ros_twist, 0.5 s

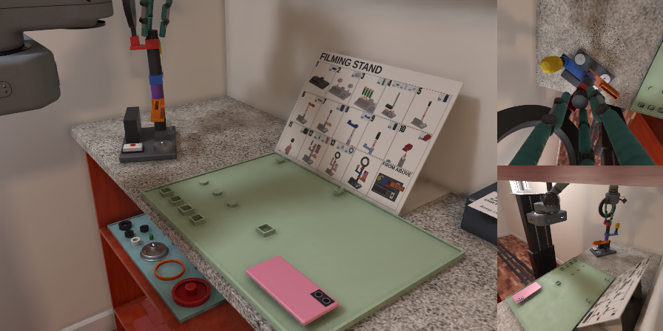R 486 323 1206, -10 18 -98, 80 -57 -19, 38. Camera -2 -810 1386, 52 74 -43, 82 -57 -1

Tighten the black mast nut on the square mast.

twist: {linear: {x: 0.002, y: 0.002, z: 0.000}, angular: {x: -0.01, y: 0.01, z: 1.39}}
gripper: {position: 0.038}
